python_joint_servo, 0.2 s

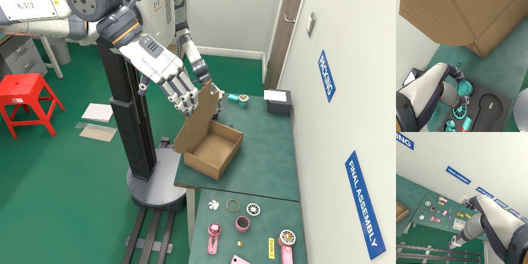R joints 43 123 -25 114 116 -63 9, 379 -473 607, 0 0 -100, 100 0 0, 96, tips 15 -12 123, 21 106 124, 4 106 125, -13 107 122, -28 104 102. L joints -17 34 -41 116 -9 -48 35, 303 122 45, 0 1 -100, -92 38 0, 37, tips 15 -20 125, 24 -72 126, 6 -72 126, -10 -43 56, -22 -42 50. Torso joints 896. Base. Camera 594 -854 965, -24 64 -73, 93 36 1
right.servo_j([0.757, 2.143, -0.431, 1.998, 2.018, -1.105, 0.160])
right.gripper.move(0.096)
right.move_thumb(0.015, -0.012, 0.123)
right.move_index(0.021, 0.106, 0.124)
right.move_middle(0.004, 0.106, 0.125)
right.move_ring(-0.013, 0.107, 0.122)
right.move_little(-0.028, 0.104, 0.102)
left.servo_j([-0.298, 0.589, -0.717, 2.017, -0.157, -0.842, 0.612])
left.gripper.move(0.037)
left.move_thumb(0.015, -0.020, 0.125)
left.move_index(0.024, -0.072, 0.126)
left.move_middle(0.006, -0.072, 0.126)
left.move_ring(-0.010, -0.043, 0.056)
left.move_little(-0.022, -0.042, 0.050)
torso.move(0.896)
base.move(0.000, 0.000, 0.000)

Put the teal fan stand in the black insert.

right.servo_j([0.759, 2.144, -0.434, 1.998, 2.019, -1.105, 0.158])
left.servo_j([-0.299, 0.585, -0.717, 2.003, -0.161, -0.828, 0.613])
left.gripper.move(0.023)
left.move_thumb(0.016, -0.031, 0.122)
left.move_index(0.023, -0.064, 0.125)
left.move_middle(0.006, -0.066, 0.123)
left.move_ring(-0.010, -0.043, 0.055)
